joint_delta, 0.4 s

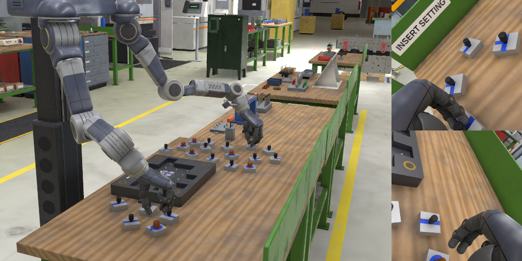R joints 29 34 15 59 29 -92 -90, 503 -380 75, 0 0 -100, 64 77 0, 27, tips 15 26 124, 24 67 125, 6 68 125, -10 40 66, -21 39 59. L joints 35 40 16 43 25 -66 -71, 545 477 35, 0 0 -100, -97 26 0, 5, tips 15 -36 124, 25 -55 126, 6 -57 125, -9 -40 60, -21 -40 55. Torso joints 752. Base. Camera 1036 -1453 640, -35 90 -27, 93 37 2

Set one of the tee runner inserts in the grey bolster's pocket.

R501499500501500499499501t500500500i500500500m500500500r500500500l500500500 L487485494601490430551495t501489497i499505498m500505498r500500497l500498497 B500500500
